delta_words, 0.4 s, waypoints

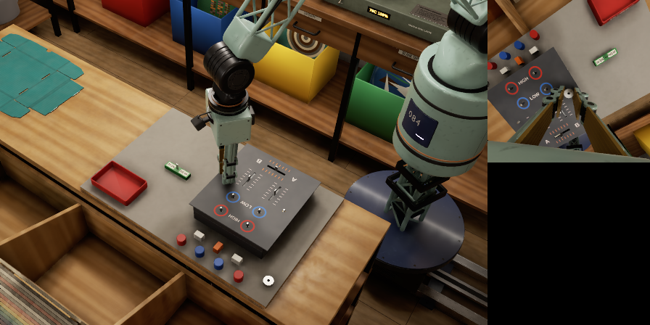R -5 1052 898, 0 100 1, -27 -1 96, 24. Base. Camera 1154, 3 75 66, 100 -4 0

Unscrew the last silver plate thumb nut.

R up 1 cw 9 open 15 B500500500
